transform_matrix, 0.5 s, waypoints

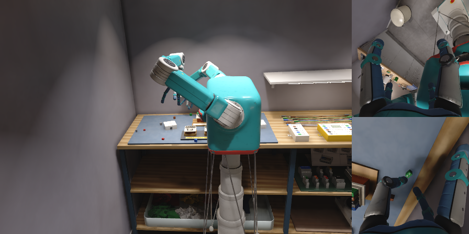R 276 -777 85, -1 0 -100, -42 -91 0, 21, tips 0 -17 123, 96 0 108, 0 17 123, -96 0 109. L 272 60 426, 1 50 -87, -1 -87 -50, 126, tips 0 73 123, 73 0 123, 0 -73 123, -73 0 123. Base. Camera 98 1368 864, 13 -92 -37, -99 -11 -7
right matrix: 0.906 -0.424 -0.005 0.276 -0.424 -0.906 0.005 -0.777 -0.007 -0.002 -1.000 0.085; gripper: 0.021; thumb: 0.000 -0.017 0.123; index: 0.096 0.000 0.108; middle: 0.000 0.017 0.123; ring: -0.096 0.000 0.109
left matrix: 1.000 -0.007 0.008 0.272 -0.010 -0.868 0.496 0.060 0.003 -0.496 -0.868 0.426; gripper: 0.126; thumb: 0.000 0.073 0.123; index: 0.073 0.000 0.123; middle: 0.000 -0.073 0.123; ring: -0.073 0.000 0.123
base: 0.000 0.000 0.000

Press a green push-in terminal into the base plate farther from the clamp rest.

right matrix: 0.902 -0.432 -0.006 0.276 -0.432 -0.902 0.005 -0.772 -0.008 -0.002 -1.000 0.046; index: 0.096 0.000 0.109; middle: 0.000 0.017 0.124; ring: -0.096 0.000 0.108
left matrix: 1.000 -0.008 0.007 0.271 -0.010 -0.868 0.496 0.060 0.003 -0.496 -0.868 0.426
